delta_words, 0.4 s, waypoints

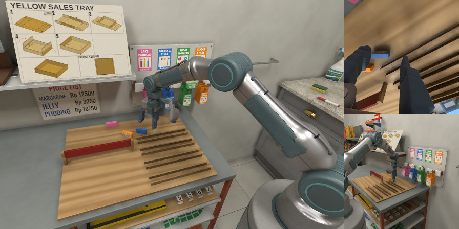R -51 628 793, 0 100 0, 89 0 -45, 69. Base. Camera 1507, 4 57 82, 100 -7 0

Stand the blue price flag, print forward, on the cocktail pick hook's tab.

R left 30 down 8 away 10 ccw 19
